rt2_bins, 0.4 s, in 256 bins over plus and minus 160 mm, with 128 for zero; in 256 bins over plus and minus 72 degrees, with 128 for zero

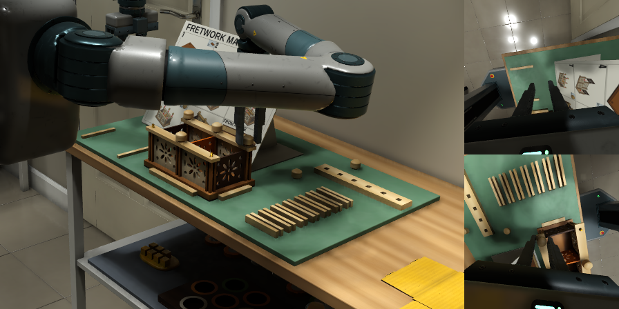R 526 -158 130, 0 0 -100, -91 42 0, 31. L 516 265 165, 0 0 -100, 100 -1 0, 36. Camera -596 -1293 747, 64 67 -38, 74 -67 5

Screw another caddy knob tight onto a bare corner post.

0 128 129 128 128 128 128 255 128 128 128 128 128 128 184
